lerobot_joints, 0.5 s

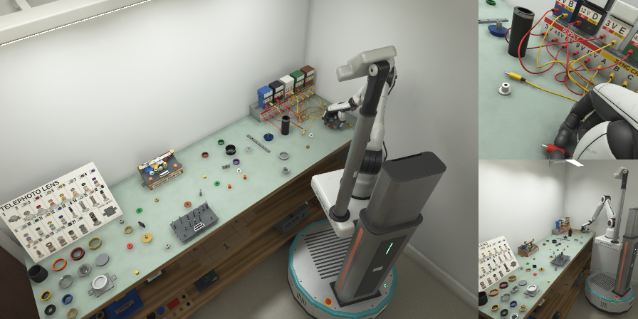R joints 29 37 103 39 59 -119, 586 -119 822, -14 18 -97, 78 62 0, 0, tips 26 53 154, 27 79 156, 9 64 89, -14 61 79, -31 60 72. Torso joints 514. Base. Camera -741 688 2110, 69 -11 -72, -23 -97 -7
{"j1.pos": 29.3, "j2.pos": 37.2, "j3.pos": 103.2, "j4.pos": 38.9, "j5.pos": 58.7, "j6.pos": -119.4, "grip.pos": 0, "thumb_x.pos": 25.5, "thumb_y.pos": 53.2, "thumb_z.pos": 153.9, "index_x.pos": 26.7, "index_y.pos": 78.9, "index_z.pos": 155.9, "middle_x.pos": 9.4, "middle_y.pos": 63.7, "middle_z.pos": 88.6, "ring_x.pos": -14.3, "ring_y.pos": 60.7, "ring_z.pos": 79.4, "little_x.pos": -31.1, "little_y.pos": 59.6, "little_z.pos": 72.1, "t1.pos": 514.4, "forward.pos": 0.0, "left.pos": 0.0, "turn_left.pos": 0.0}

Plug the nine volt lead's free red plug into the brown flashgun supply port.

{"j1.pos": 24.1, "j2.pos": 23.8, "j3.pos": 105.3, "j4.pos": 28.3, "j5.pos": 58.0, "j6.pos": -94.6, "grip.pos": 0, "thumb_x.pos": 25.3, "thumb_y.pos": 59.0, "thumb_z.pos": 151.5, "index_x.pos": 27.0, "index_y.pos": 73.1, "index_z.pos": 153.6, "middle_x.pos": 9.4, "middle_y.pos": 63.9, "middle_z.pos": 89.1, "ring_x.pos": -14.4, "ring_y.pos": 61.6, "ring_z.pos": 78.8, "little_x.pos": -30.5, "little_y.pos": 59.6, "little_z.pos": 71.9, "t1.pos": 514.5, "forward.pos": 0.0, "left.pos": 0.0, "turn_left.pos": 0.0}
